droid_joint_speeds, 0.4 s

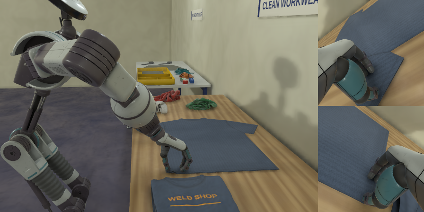R joints -47 121 32 127 19 -49 105, 589 -283 822, 3 1 -100, 100 0 3, 40, tips 21 28 154, 30 88 155, 6 88 154. L joints 56 62 -67 141 13 -80 77, 482 184 821, 2 0 -100, -100 0 -2, 39, tips 21 -29 153, 30 -88 155, 6 -88 154. Torso joints 469. Base. Camera 450 -1342 1417, 6 96 -29, 100 -7 0

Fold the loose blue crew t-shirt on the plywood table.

[-0.02, 0.01, 0.00, -0.02, -0.01, 0.01, 0.01, 0.66, 0.000, 0.000, 0.000, 0.000, -0.001, 0.003, 0.000, 0.000, 0.000, -0.01, -0.01, 0.00, -0.02, -0.01, 0.01, 0.00, 0.64, 0.003, 0.003, 0.001, 0.000, 0.000, 0.000, 0.000, 0.000, 0.000, -0.001, 0.000, 0.000, 0.000]
